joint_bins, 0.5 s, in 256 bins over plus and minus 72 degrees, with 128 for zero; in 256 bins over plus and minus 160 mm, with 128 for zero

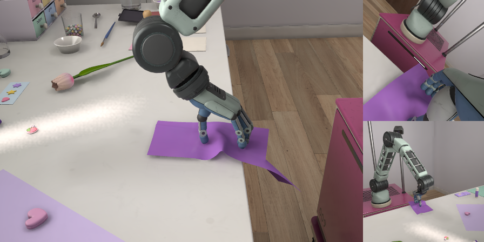R joints -23 29 -5 107 15 80 -170, 699 116 752, 0 4 -100, -100 0 0, 52, tips 12 9 105, 18 74 106, 3 72 105, -10 73 103, -24 74 92. Camera 732 734 1182, 6 -84 -54, -100 -4 -4

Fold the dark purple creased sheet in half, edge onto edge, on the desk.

134 131 134 122 125 130 130 234 128 122 126 128 127 128 128 131 128 128 129 128 128 128 128
